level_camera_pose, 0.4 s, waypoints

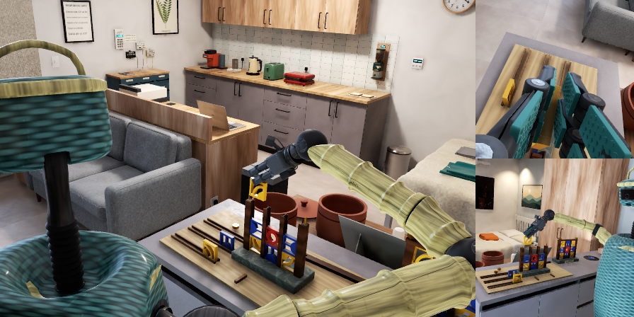R 79 499 1161, -58 63 52, 67 1 74, 11. Base. Camera 821, 1 36 93, 100 -4 0
R520625540442563552567501574011 B500500500

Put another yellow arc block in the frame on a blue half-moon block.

R520629540442563552567500574000
